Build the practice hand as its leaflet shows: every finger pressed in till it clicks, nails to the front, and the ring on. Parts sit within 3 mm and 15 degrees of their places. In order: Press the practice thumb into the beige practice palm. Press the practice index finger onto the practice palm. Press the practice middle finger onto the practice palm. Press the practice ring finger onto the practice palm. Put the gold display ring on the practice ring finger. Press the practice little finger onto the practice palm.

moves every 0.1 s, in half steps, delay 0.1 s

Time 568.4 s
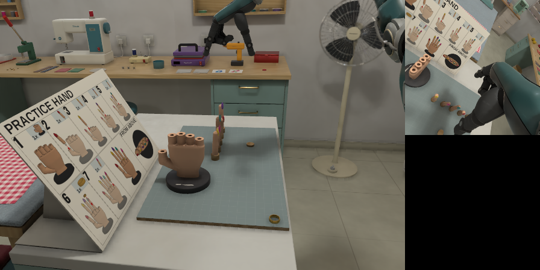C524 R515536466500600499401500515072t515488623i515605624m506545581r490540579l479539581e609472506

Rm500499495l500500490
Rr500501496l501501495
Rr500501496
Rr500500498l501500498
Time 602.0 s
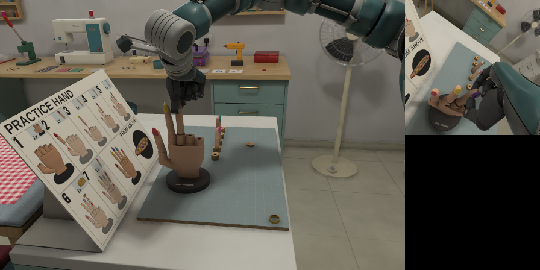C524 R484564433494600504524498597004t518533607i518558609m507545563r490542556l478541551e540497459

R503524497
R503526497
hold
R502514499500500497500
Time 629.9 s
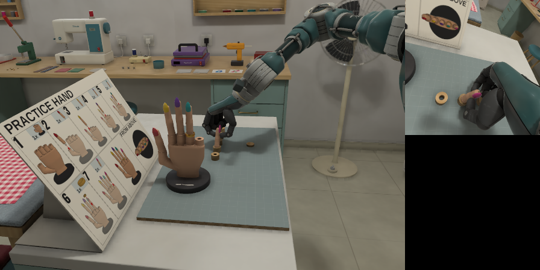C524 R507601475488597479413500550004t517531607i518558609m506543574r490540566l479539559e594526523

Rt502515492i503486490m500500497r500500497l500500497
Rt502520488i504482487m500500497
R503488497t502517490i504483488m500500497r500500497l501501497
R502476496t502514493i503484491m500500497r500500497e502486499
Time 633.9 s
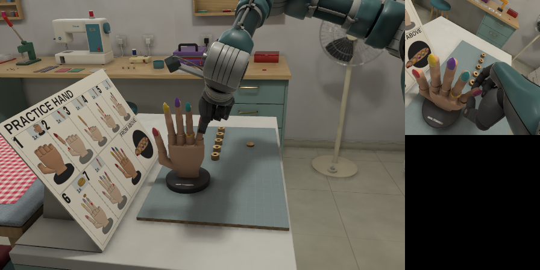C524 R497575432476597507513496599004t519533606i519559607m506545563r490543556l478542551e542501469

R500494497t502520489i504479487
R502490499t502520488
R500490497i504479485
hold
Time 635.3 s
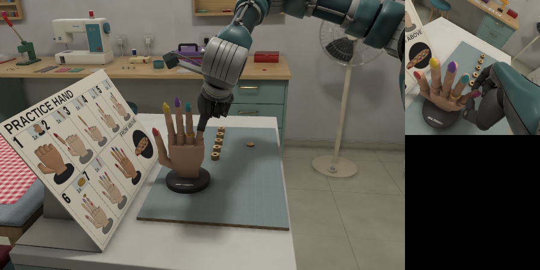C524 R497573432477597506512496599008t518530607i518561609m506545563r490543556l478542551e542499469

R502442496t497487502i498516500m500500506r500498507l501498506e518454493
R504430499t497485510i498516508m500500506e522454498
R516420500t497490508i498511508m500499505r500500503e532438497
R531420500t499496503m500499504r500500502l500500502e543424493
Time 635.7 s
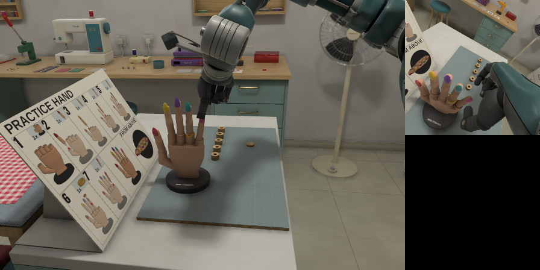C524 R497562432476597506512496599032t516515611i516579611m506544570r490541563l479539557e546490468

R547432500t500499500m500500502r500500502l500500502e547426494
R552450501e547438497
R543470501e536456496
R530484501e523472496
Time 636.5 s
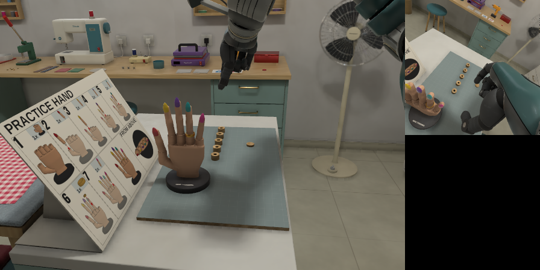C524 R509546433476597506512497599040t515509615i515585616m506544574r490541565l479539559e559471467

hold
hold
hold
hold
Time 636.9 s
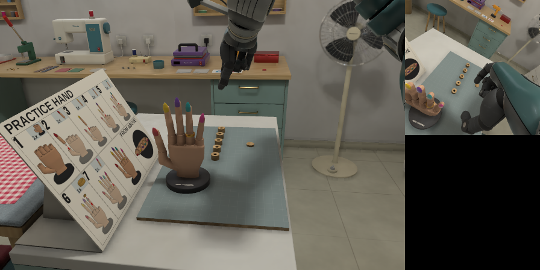C524 R509546433477597506512496599040t515509615i515585616m506544574r490541565l479539559e559471467

hold
hold
hold
hold
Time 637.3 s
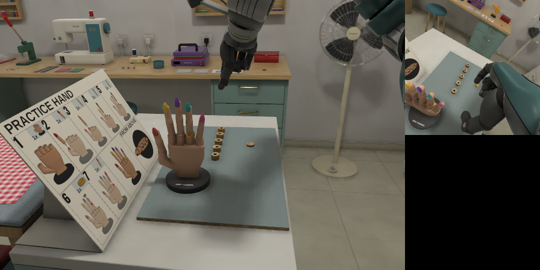C524 R509546433477597506512496599040t515509615i515585616m506544574r490541565l479539559e559471467

done
